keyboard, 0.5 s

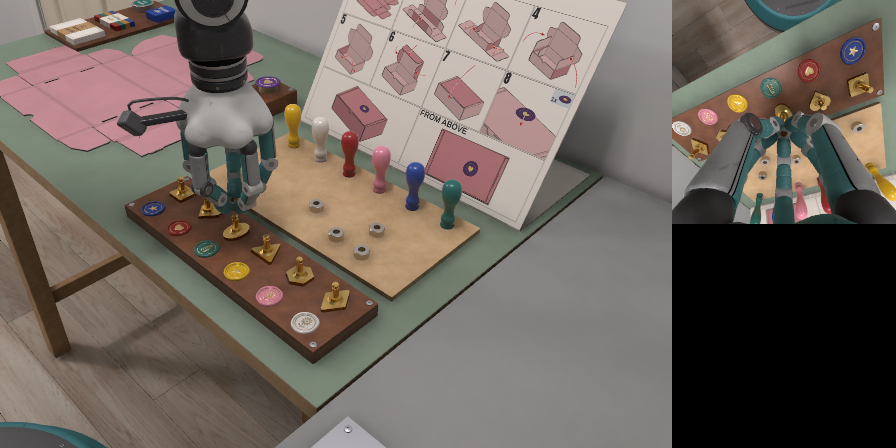R -120 452 646, 0 100 0, 54 0 84, 15, tips 0 -15 147, 14 -4 146, 9 13 148, -9 13 147, -15 -5 146. Camera 527, 1 61 79, 100 -1 0

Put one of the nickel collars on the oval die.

> a1 f7 x15 little 0 2 0
